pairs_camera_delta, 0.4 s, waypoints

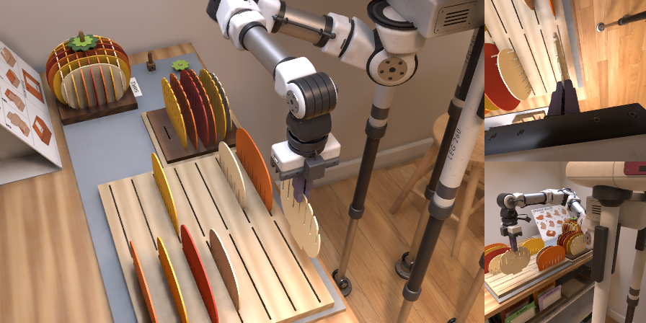R 109 59 1089, 0 73 69, 93 -25 27, 2. Base. Camera 1016, 1 -72 -69

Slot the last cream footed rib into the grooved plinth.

position x=-48 y=-82 z=+5 rotation rx=+0.3 ry=+0.2 rz=+0.2 grip=-2 | base forward=+0 left=+0 turn_left=+0.0
